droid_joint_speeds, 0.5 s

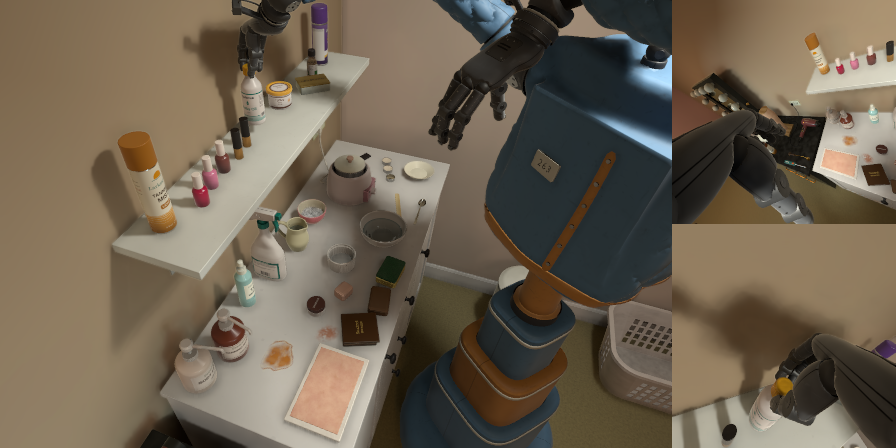R joints -37 137 21 73 -88 74 -68, 549 -579 631, 25 -2 -97, -7 -100 0, 21, tips 16 27 123, 25 64 125, 6 65 124, -14 59 121. L joints 133 9 -87 103 97 -93 94, 364 -44 720, 0 0 -100, -100 0 0, 96, tips 17 13 122, 29 -106 124, 6 -107 125, -18 -107 121. Torso joints 649. Camera 837 408 1085, -34 -64 -69, -89 46 0

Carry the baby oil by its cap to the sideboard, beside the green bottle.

[0.24, -0.08, 0.02, 0.18, -0.06, 0.11, -0.08, 0.94, 0.000, 0.000, 0.000, 0.000, 0.000, 0.000, 0.000, 0.000, 0.000, 0.000, 0.000, 0.000, 0.00, 0.00, 0.00, 0.00, 0.00, 0.00, 0.00, 0.00, 0.000, 0.000, 0.000, 0.000, 0.000, 0.000, 0.000, 0.000, 0.000, 0.000, 0.000, 0.000, -0.002]
